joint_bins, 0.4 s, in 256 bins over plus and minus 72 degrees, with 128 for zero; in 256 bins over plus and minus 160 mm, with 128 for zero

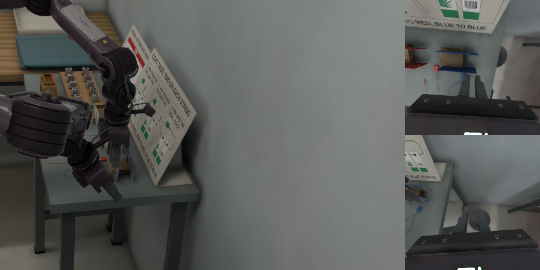R joints 98 47 -121 122 -45 -38 143, 493 -140 116, 57 10 -82, 17 -98 0, 22. L joints 91 14 -113 74 -68 7 152, 535 65 70, 0 0 -100, 1 -100 0, 11. Torso joints 717. Base. Camera 195 -1424 1050, 31 81 -50, 95 -29 12

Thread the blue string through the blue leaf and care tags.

128 128 128 128 128 128 128 50 127 123 127 115 127 132 121 25 128 128 128 128
